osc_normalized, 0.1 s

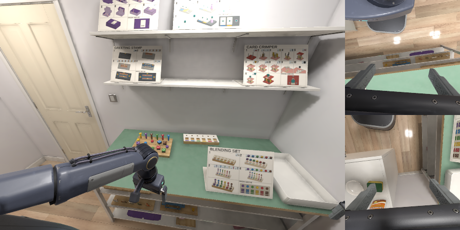R 369 -449 1129, 1 -4 -100, 98 20 0, 110. L 278 209 1109, 0 0 -100, 0 100 0, 110. Base. Head 20 28. Camera 57 31 1632, 83 30 -47, 35 -94 0

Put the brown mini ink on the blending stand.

[0.000, 0.000, 0.000, 0.000, 0.000, 0.000, -1.00, 0.000, 0.000, 0.000, 0.000, 0.000, 0.000, -1.00, 0.001, -0.001, 0.006, 0.000, 0.000]
